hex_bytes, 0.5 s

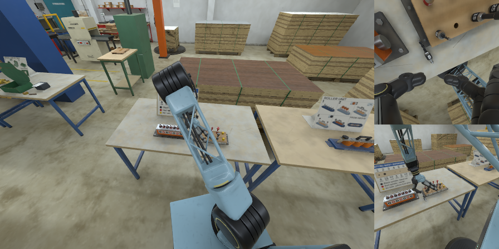R 53 796 654, 13 95 -27, 82 -25 -51, 36, tips 0 -34 158, 30 122 160, 0 25 160, -30 123 158. Camera 908, 0 71 71, 100 0 0

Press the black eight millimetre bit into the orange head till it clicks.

8277BB9028738854EECF78008297F480080F7F08008067F2800800800
